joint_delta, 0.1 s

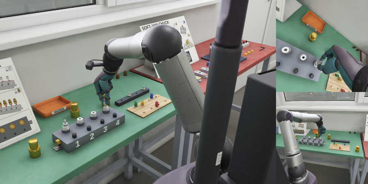R joints -50 29 -52 91 31 51 -19, 552 118 89, -26 -4 -96, 95 16 -26, 5, tips 16 32 125, 16 60 126, 7 44 65, -10 42 57, -22 41 52. Torso joints 468. Base. Camera -397 541 644, 77 -47 -44, -51 -86 2

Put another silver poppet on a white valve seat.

R458442492587502371483495t501508498i501493498m500500500r500500501l500500500 B500500500
